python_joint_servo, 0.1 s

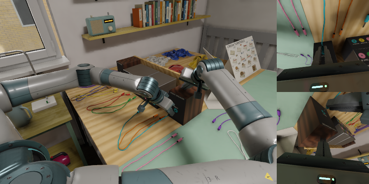R joints 75 51 -64 97 80 -58 34, 764 -237 197, 56 47 -68, -29 88 37, 2. L joints 82 -4 -89 86 49 -79 73, 667 -208 85, 54 -19 -82, 33 94 0, 12. Torso joints 667. Base. Camera 89 -425 595, 69 49 -53, 55 -83 -7
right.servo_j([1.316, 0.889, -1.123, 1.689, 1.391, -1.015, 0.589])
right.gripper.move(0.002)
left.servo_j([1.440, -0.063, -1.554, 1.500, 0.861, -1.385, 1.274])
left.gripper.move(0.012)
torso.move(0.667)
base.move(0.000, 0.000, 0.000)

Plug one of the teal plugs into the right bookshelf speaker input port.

right.servo_j([1.304, 0.874, -1.138, 1.665, 1.398, -1.024, 0.580])
right.gripper.move(0.007)
left.servo_j([1.440, -0.067, -1.553, 1.487, 0.865, -1.379, 1.264])
left.gripper.move(0.000)
torso.move(0.666)
